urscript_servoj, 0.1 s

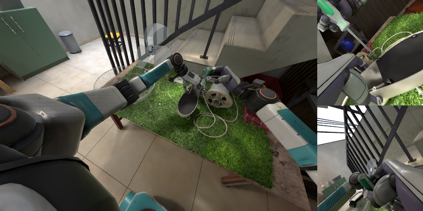R joints 66 27 -60 80 -37 29 164, 630 91 269, -30 94 -17, 90 33 28, 10, tips 15 33 121, 20 60 122, 4 56 121, -13 56 119, -27 56 107. L joints 62 24 -33 61 81 -72 -75, 697 130 94, 20 -15 -97, -13 97 -18, 71, tips 15 -7 122, 20 -96 121, 4 -89 123, -13 -87 119, -28 -88 105. Torso joints 186. Camera 174 42 545, 53 35 -77, 55 -84 0
servoj([1.1454, 0.4658, -1.0492, 1.4019, -0.6380, 0.4997, 2.8684]) # right
rq_move(227) # right
set_thumb([0.015, 0.033, 0.121]) # right
set_index([0.020, 0.060, 0.122]) # right
set_middle([0.004, 0.056, 0.121]) # right
set_ring([-0.013, 0.056, 0.119]) # right
set_little([-0.027, 0.056, 0.107]) # right
servoj([1.0845, 0.4197, -0.5775, 1.0621, 1.4172, -1.2498, -1.3132]) # left
rq_move(61) # left
set_thumb([0.015, -0.007, 0.122]) # left
set_index([0.020, -0.096, 0.121]) # left
set_middle([0.004, -0.089, 0.123]) # left
set_ring([-0.013, -0.087, 0.119]) # left
set_little([-0.028, -0.088, 0.105]) # left
set_torso([0.186])

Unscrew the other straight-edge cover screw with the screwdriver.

servoj([1.2426, 0.3758, -1.0716, 1.1519, -0.6040, 0.8484, 2.8188]) # right
rq_move(255) # right
set_thumb([0.013, 0.061, 0.108]) # right
set_index([0.021, 0.046, 0.118]) # right
set_middle([0.005, 0.045, 0.115]) # right
set_ring([-0.012, 0.052, 0.117]) # right
set_little([-0.027, 0.056, 0.108]) # right
servoj([1.0834, 0.4187, -0.5747, 1.0575, 1.4215, -1.2489, -1.3188]) # left
rq_move(102) # left
set_thumb([0.016, -0.020, 0.122]) # left
set_index([0.020, -0.091, 0.122]) # left
set_middle([0.004, -0.081, 0.123]) # left
set_ring([-0.013, -0.085, 0.120]) # left
